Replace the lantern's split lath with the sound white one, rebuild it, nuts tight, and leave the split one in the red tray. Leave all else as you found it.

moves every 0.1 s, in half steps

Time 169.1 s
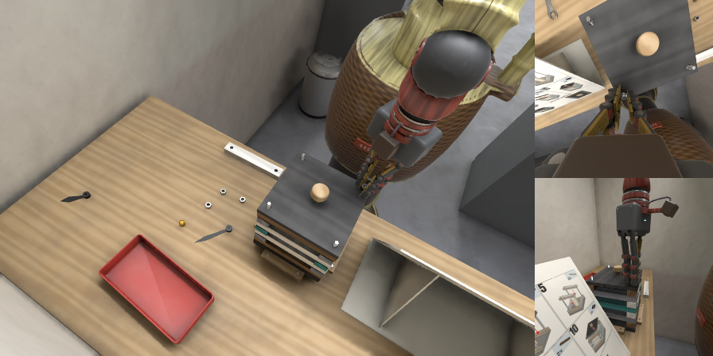C556 R556621337499600500430500571012e583465389

R500496502500378498500
R500496502500378498500
R500496502500378500500
R500496502500378500500
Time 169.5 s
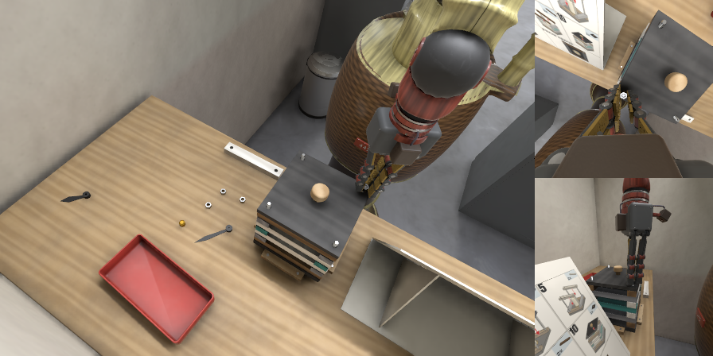C556 R556621337500600500400500492012e583465389

R501496504500378500500
R501496504500378498500
R501496504500378498500
R501496504500378500500
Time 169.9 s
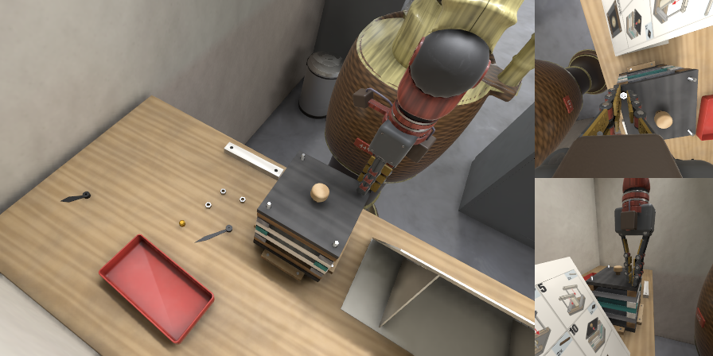C556 R556621337500600500442500419012e583465389

R501496504500378500500
R501496504500378500500
R501496504500378500500
R501496504500378500500
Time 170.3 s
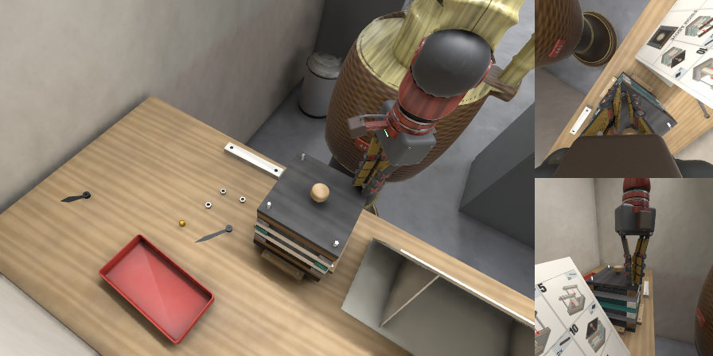C556 R556621337500600500525500403012e583465389

R501496504500378500500
R499496504502386500500
R499494504502426500500
hold
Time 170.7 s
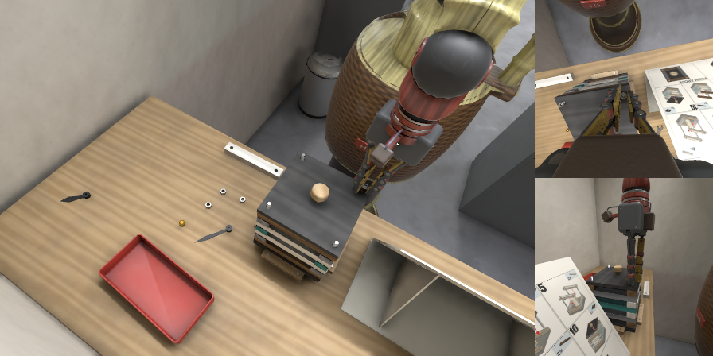C556 R557621337500600500579500438012e583465389

R499492504
R499492504500500500500
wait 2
R500494502
R500496502500500500510
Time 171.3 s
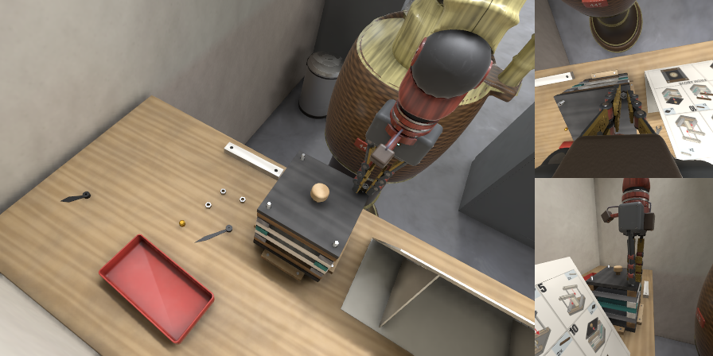C556 R557621337500600500579500438012e583465389

R499496504500500500508
hold
hold
hold
